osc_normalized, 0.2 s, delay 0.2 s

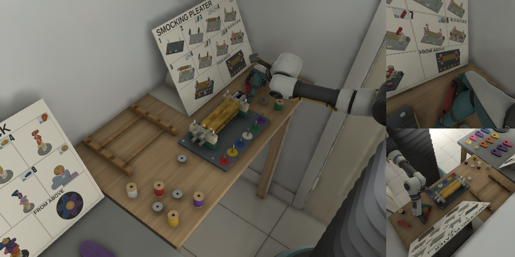R 565 -348 14, 33 17 -93, 44 -90 0, 69, tips 15 -11 123, 15 103 124, 6 43 74, -10 41 66, -22 39 59. Base. Camera 283 607 789, 32 -62 -71, -87 -49 3

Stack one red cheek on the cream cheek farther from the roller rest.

[0.000, 0.000, 0.000, 0.000, 0.000, 0.000, 0.06, 0.003, 0.063, 0.008, 0.005, -0.062, 0.009, 0.000, -0.002, -0.016, 0.000, 0.000, -0.013, 0.002, 0.000, -0.009, 0.000, 0.000, 0.000]
